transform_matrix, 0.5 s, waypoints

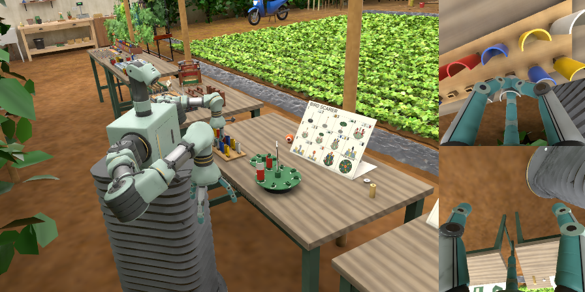R 368 -290 278, 1 0 -100, -1 100 0, 142, tips 0 -82 147, 71 41 147, -71 41 147. L 106 626 73, 0 0 -100, 81 -59 0, 0, tips 0 6 145, 6 -3 145, -7 -5 146. Base. Camera 744 -1220 942, -30 86 -42, 95 29 -9
right matrix: -1.000 -0.009 0.009 0.368 -0.009 1.000 -0.002 -0.290 -0.008 -0.002 -1.000 0.278; gripper: 0.142; thumb: 0.000 -0.082 0.147; index: 0.071 0.041 0.147; middle: -0.071 0.041 0.147
left matrix: 0.586 0.810 0.005 0.106 0.810 -0.586 0.004 0.626 0.006 0.001 -1.000 0.073; gripper: 0.000; thumb: 0.000 0.006 0.145; index: 0.006 -0.003 0.145; middle: -0.007 -0.005 0.146
base: 0.000 0.000 0.000

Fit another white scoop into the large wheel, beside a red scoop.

right matrix: -1.000 -0.009 0.007 0.368 -0.009 1.000 -0.001 -0.290 -0.007 -0.001 -1.000 0.278
left matrix: 0.593 0.805 0.005 0.115 0.805 -0.593 0.005 0.616 0.007 0.001 -1.000 0.139; gripper: 0.011; thumb: 0.000 -0.010 0.136; index: -0.012 0.007 0.131; middle: 0.014 0.010 0.129
